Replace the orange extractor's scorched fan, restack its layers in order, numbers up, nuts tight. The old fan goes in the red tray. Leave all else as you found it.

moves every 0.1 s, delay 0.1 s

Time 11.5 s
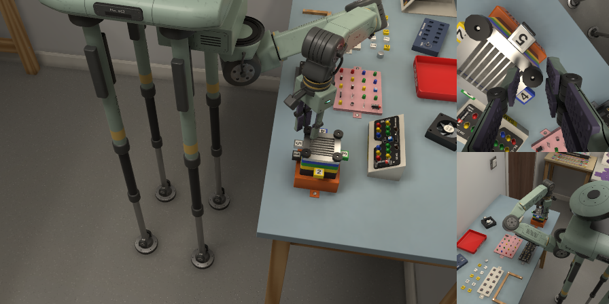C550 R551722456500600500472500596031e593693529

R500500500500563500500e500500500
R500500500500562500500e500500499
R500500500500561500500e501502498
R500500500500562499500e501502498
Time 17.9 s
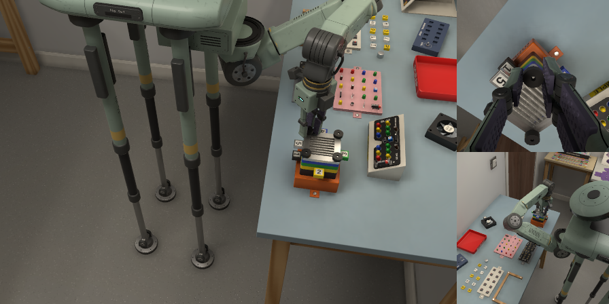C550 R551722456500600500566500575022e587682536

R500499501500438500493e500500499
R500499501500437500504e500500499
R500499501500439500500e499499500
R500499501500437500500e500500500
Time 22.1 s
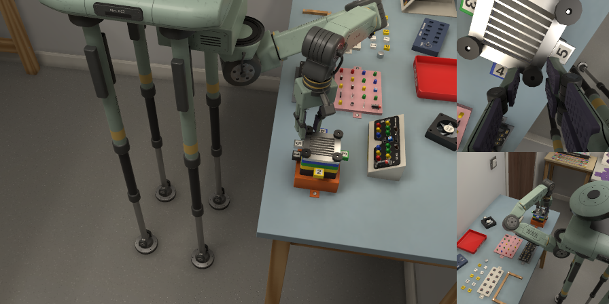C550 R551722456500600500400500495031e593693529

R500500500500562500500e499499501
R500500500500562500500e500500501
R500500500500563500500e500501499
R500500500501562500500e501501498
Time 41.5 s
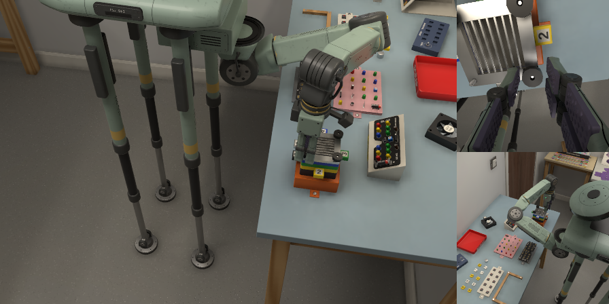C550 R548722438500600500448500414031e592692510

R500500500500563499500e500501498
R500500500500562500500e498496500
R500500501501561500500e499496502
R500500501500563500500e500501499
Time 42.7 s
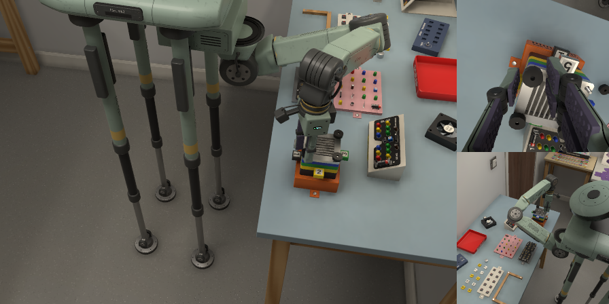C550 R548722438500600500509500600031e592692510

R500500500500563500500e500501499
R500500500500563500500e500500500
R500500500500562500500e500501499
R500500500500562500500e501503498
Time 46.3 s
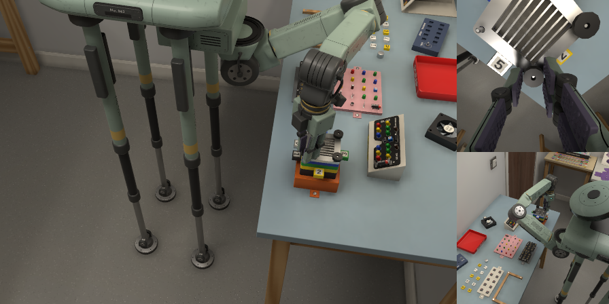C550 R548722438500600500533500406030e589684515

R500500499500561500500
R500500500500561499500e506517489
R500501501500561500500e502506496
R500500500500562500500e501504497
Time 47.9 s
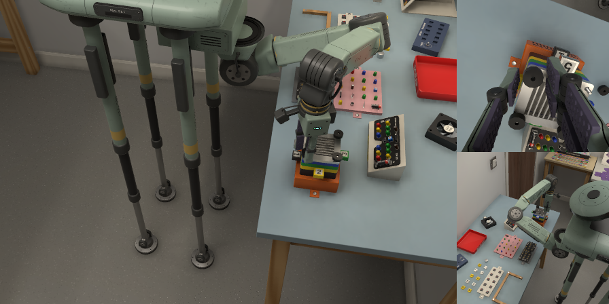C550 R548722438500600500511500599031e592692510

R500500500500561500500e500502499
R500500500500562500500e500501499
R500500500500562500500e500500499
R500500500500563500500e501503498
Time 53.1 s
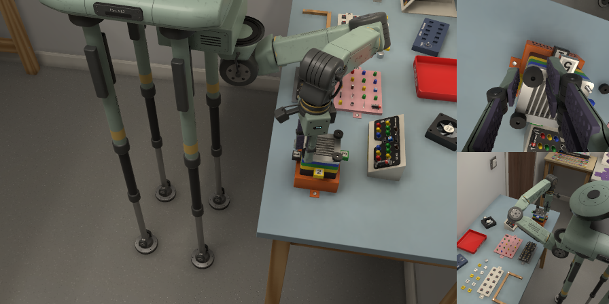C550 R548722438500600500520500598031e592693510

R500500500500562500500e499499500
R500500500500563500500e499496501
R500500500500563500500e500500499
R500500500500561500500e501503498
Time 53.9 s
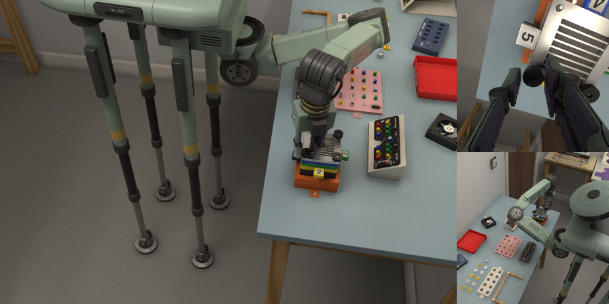C550 R548722438500600500594500534023e590687513

R500500500500437500500e492483510
R500500500500438501500e497494504
R500500500500438500493e501502500
R500500500500438500504e501501500
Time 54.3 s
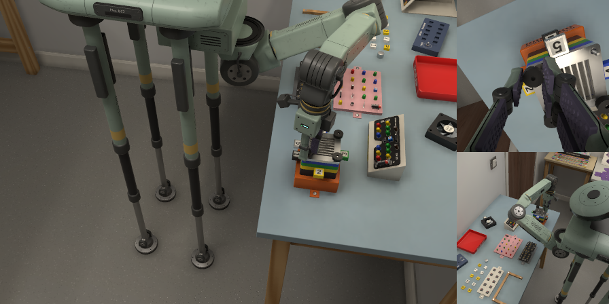C550 R548722438500600500531500595022e588683515

R500500500500438500500e500500501
R500500500500437500500e499498502
R500500500500437500500e500500501
R500500500500438500500e501502499
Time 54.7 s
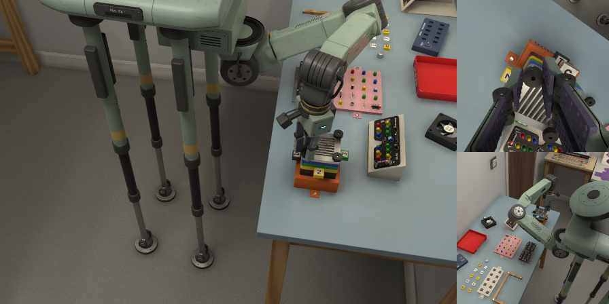C550 R548722438500600500445500583022e588682515

R500500500500438499500e502503498
R499500500500438499500e499498501
R499500500500438500500e499497502
R499500500499439500500e500500501
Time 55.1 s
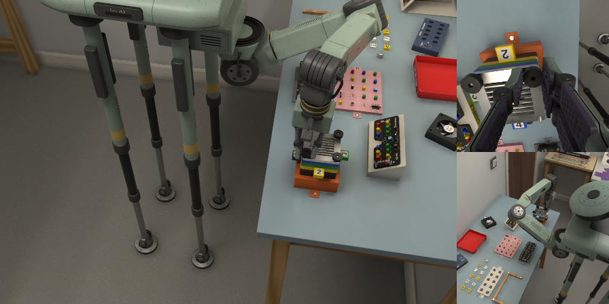C550 R548722438500600500400500510022e588682515

R499500500500437500500e501501500
R499500500500437500500e500501500
R499500500500437500500e500501500
R499500500500437500500e500500500
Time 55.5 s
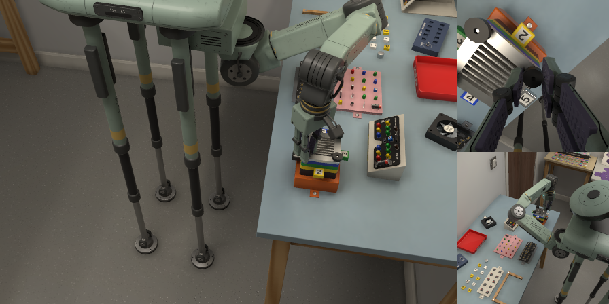C550 R548722438500600500430500429022e588683515

R499500500500437500500e500499500
R499500500500438500500e501501499
R499500500500439500500e499499500
R499500500500439500500e497495502
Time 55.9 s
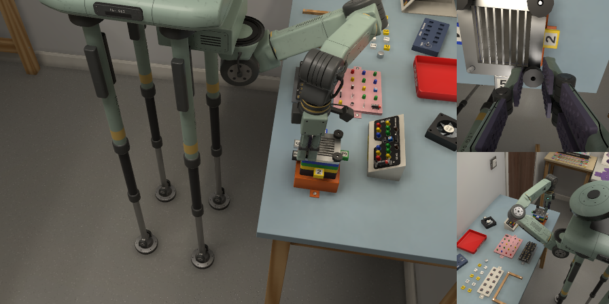C550 R548722438500600500512500401022e588683516

R499500500500441500500e493487506
R500500500500463500500
R500500500500486500500
hold
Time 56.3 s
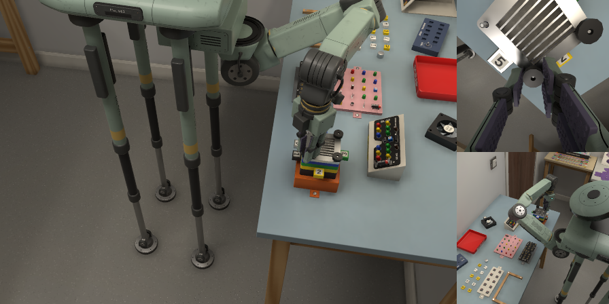C550 R548722438500600500563500422022e586679518

hold
R499500500500525500510
R500500500500550500509
R500500499500562500500e515533481
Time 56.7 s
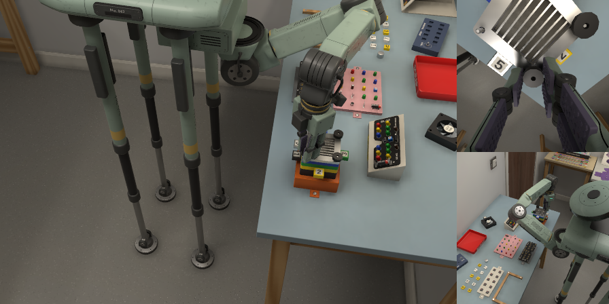C550 R548722438500600500534500406027e588683515

R500500499500562500500
R500501500500561500500e507521487
R500500501500562500500e501505495
R500500500500562499500e500501498
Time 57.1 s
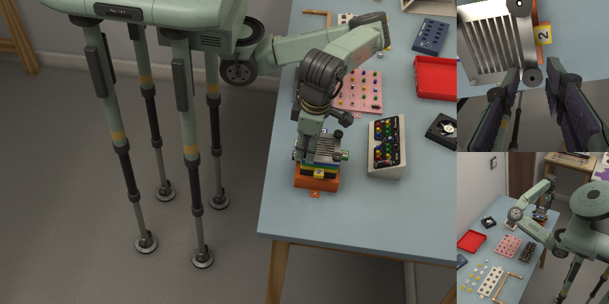C550 R548722438500600500448500415031e592692510

R500500500500562499500e500501498
R500500500500561500500e500500500
R500500500500562500500e499496502
R500500500500562500500e500500500
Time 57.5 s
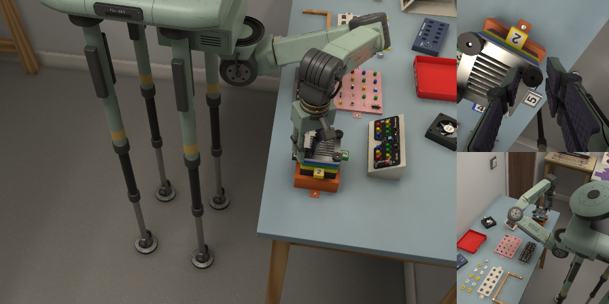C550 R548722438500600500401500487031e592692510

R500500500501563500500e501502500
R500500500501563500500e500500499
R500500500500563500500e500501499
R499500500500563500500e500501500
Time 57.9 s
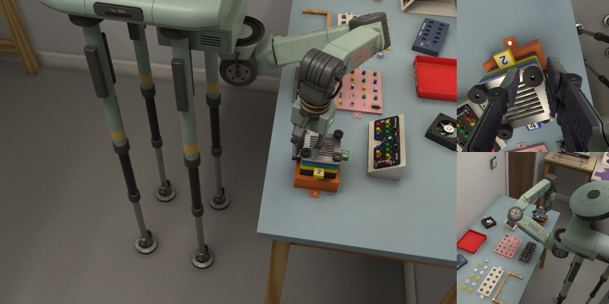C550 R548722438500600500437500578031e592692510

R500500500500562500500e500500501
R500500500500561500500e499497501
R500500500500561500500e500501498
R500500500501562500500e500501499
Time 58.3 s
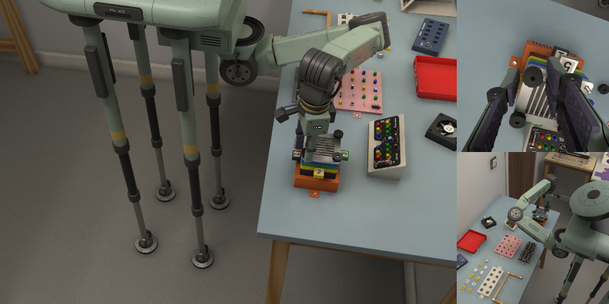C550 R548722438500600500510500600031e592692510

R500500500501562500500e500499500
R500500500500561500500e499497502
R500500500500562500500e501501500
R500500500500563500500e501504498
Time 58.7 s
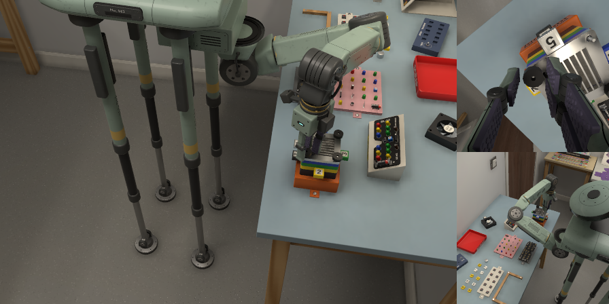C550 R548722438500600500584500554031e592692510

R500500500500554500487e499497502
R500500500500512500500e494483511
R500500500500467500500
R500500500500443500500e490475514
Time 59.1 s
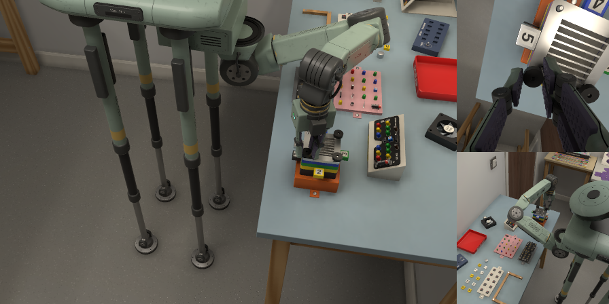C550 R548722438500600500594500535022e590687513

R500500500500437500500e492482510
R500500500500438500493e497493504
R500500500500438500504e501501500
R500500500500438500500e501501500
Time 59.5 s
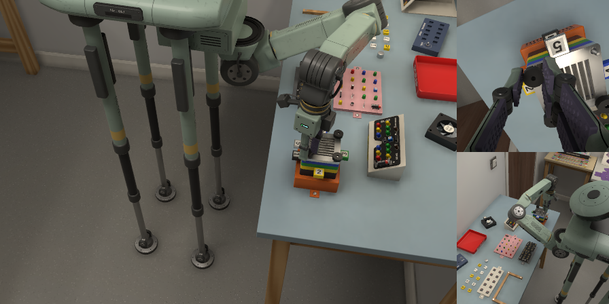C550 R548722438500600500532500595022e588683515

R500500500500437500500e500499501
R500500500500438500500e500500501
R500500501500438500500e501502500
R499500501500437500500e501502500
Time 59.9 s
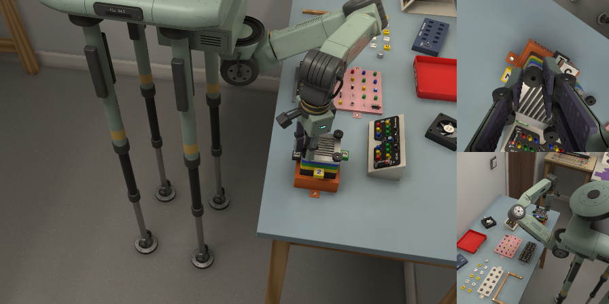C550 R548722438500600500446500584022e588683515

R499500500500437500500e501501500
R499500500500438500500e499497502
R499500500500437499500e499497502
R499500500500437499500e500501500
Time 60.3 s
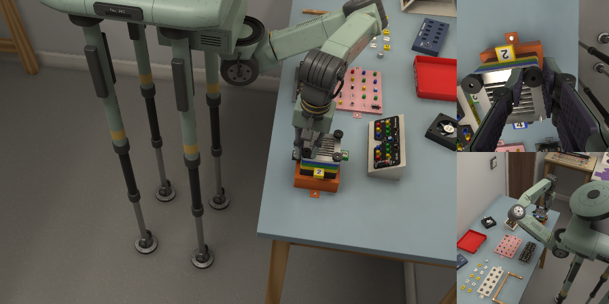C550 R548722438500600501400500498022e588682516

R499500500500437500500e502504498
R499500500499438500500e500501500
R499500500500438499500e500499501
R499500500500438500500e499498501
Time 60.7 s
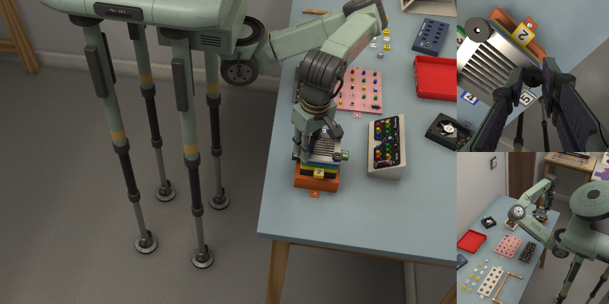C550 R548722438500600500431500427022e588683515

R499500500500439500500e500499500
R499500500500438500500e500501499
R499500500500438500500e499499501
R500498500500438500500e497495502
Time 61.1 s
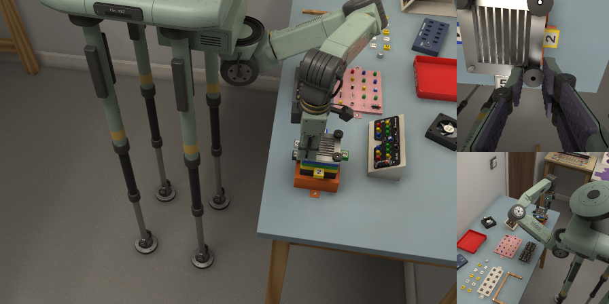C550 R548722438500600500512500401022e588682516

R500497500500441500500
R500498500500462500500e493486507
hold
hold
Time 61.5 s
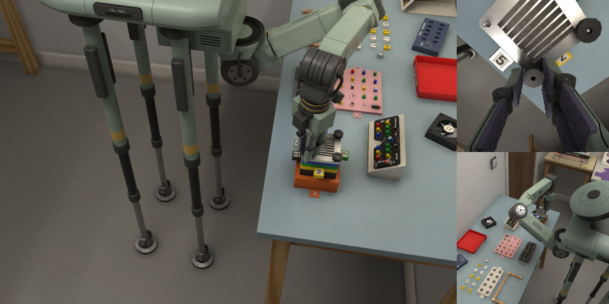C550 R548721438500600500563500423022e585678518

hold
R500491500500502500500
R500483499500506500500
R499482496500520500500
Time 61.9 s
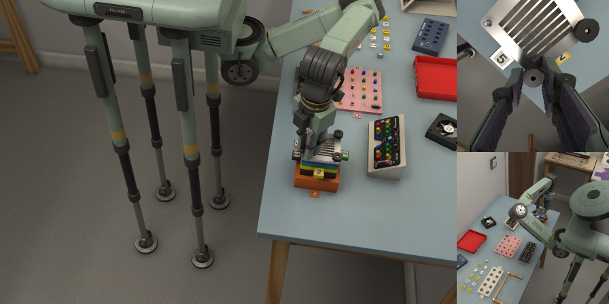C550 R548718438500600500561500420022e585677517

R497486492500537500500
R496492487500549500500e507521471
R495497483500555500500e507525465
R494502481500557500500e505526464
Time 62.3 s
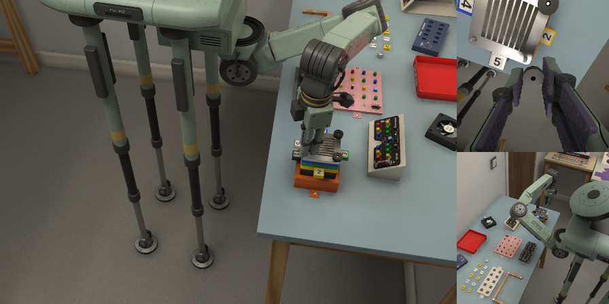C550 R546713433499600500500500400022e587685506

R493506481500556499500e500516471
R493511480500558499500e498512476
R493516479499558500500e497506483
R494523480499557501500e499510485
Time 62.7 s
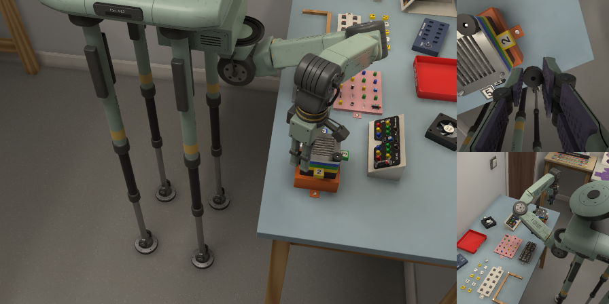C550 R543718424500600501427501432022e587690495

R495529481500558500500e500511488
R495538483500556500500e502518487
R495547485500554500500e504520491
R496551489499543501500e506524494
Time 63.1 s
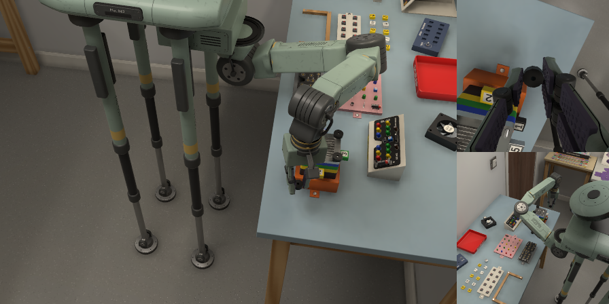C550 R541736416500600501401500514022e587697490

R498550494499532500500
R499538498499517500500
R500524500500506500500
R500510500
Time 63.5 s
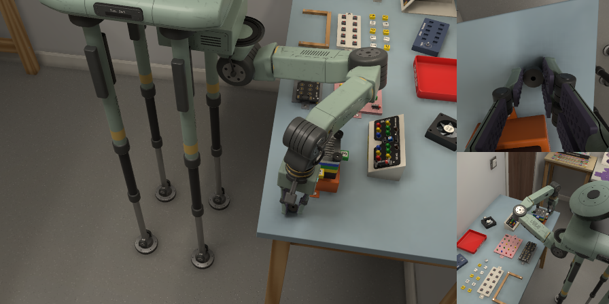C550 R541750415500600500406500535022e590705489

R500503500
hold
hold
R500500500500500500512
hold
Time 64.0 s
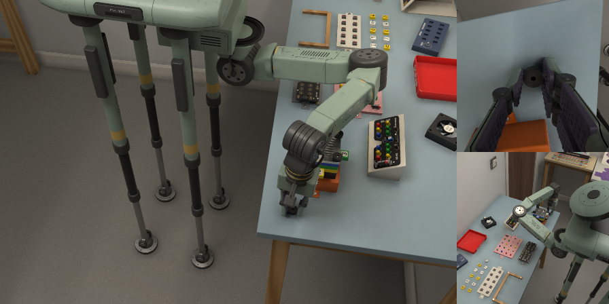C550 R541750415500600500406500535023e590706489

hold
R500500500
hold
R500498500
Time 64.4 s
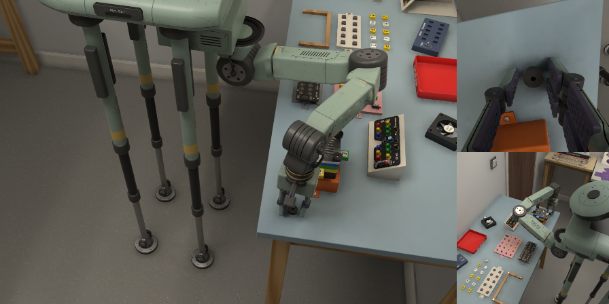C550 R541750415500600500406500535034e590706489

R500487500500502500500
R501472501500507500500e496480504
R504455503500522500500e494471507
R508444506500537500500
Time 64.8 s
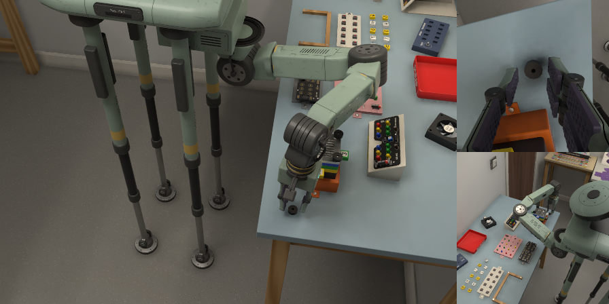C550 R541740416500600500412500548034e588699490

R513445509500548500500
R517454512500554500500e500491508
R519464514501556500500e501491512
R520469515501557500500e501488516
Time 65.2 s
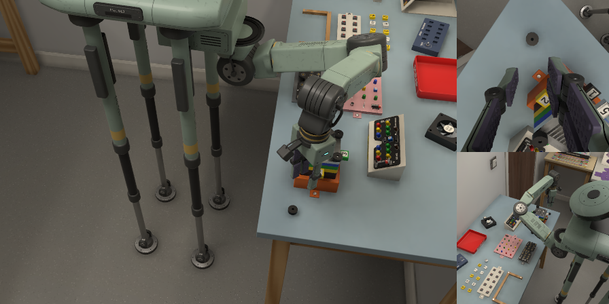C550 R548720421500600500466500594034e588694494

R521475516501558500500e503494515
R522480516500560500500e504497515
R521486516500559500500e504496518
R521489516500559499500e503492521
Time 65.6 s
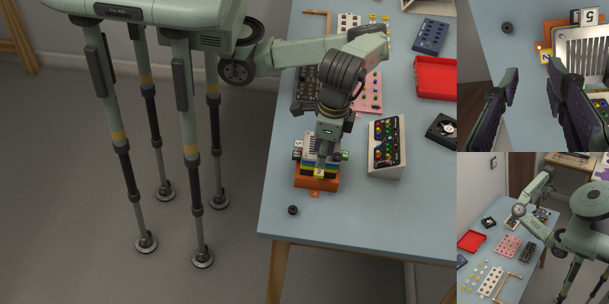C550 R557711427499600500549501587034e589691501

R520493516501559499500e503493522
R520497515501560500500e503496520
R517503512501556500500e504502516
R512509508500549500500e505507511
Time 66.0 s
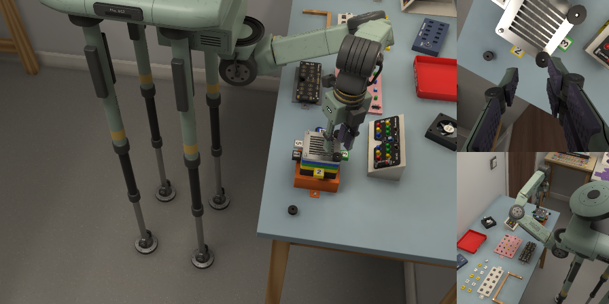C550 R564709433500600500597500523034e591690509

R506520504500534500500e507513508
R502530502500516500500e506510509
R500529500e503502512
R500520500e501498510
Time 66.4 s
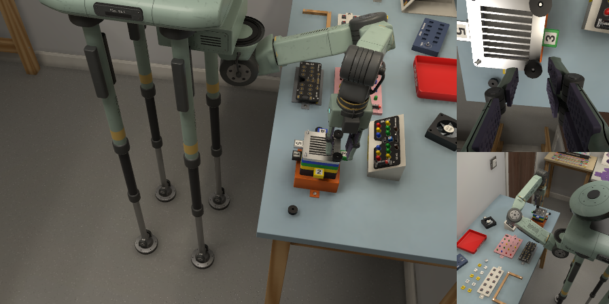C550 R566720435500600500600500492034e593694513

R500510500
hold
R500501500
hold
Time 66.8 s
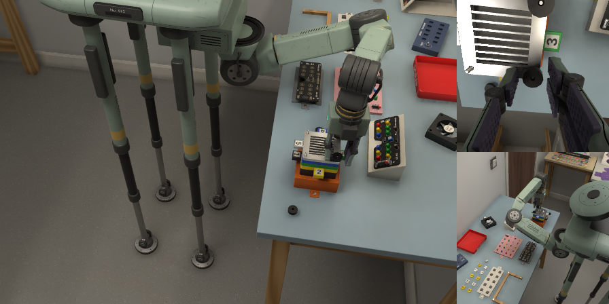C550 R566723435500600500600500493034e593694515

R500500500500500500497
R500500500500506500500
R500500500500512500478
R500500500500511499500
R500500500
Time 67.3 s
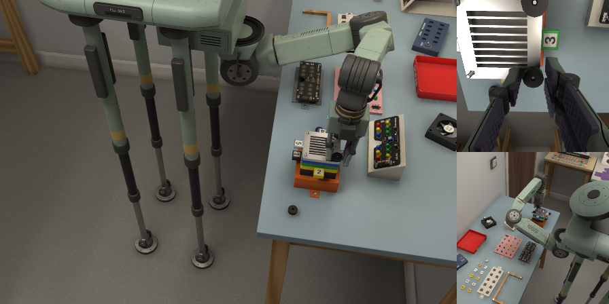C550 R566723435500600500598500481023e593695514

R500500500500501500500
R500500500500498500500
R500500500500480500500
R500500500500456500500
